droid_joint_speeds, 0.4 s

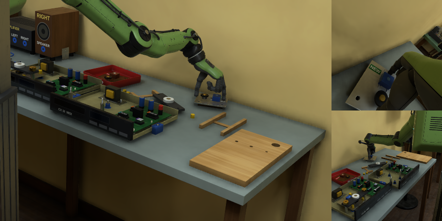R joints 25 41 53 -74 74, 473 -622 23, 0 -1 -100, -1 -100 1, 59, tips 15 -4 124, 15 97 126, 6 44 74, -10 40 66. Torso joints 749. Base. Camera -1400 -784 682, 92 16 -37, 20 -98 8

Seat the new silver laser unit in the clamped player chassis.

[0.00, 0.00, 0.00, 0.00, 0.00, 0.67, 0.002, 0.040, 0.003, 0.002, -0.037, 0.002, 0.000, 0.000, -0.005, 0.000, 0.000, -0.005, 0.000, 0.000, 0.000, 0.000]
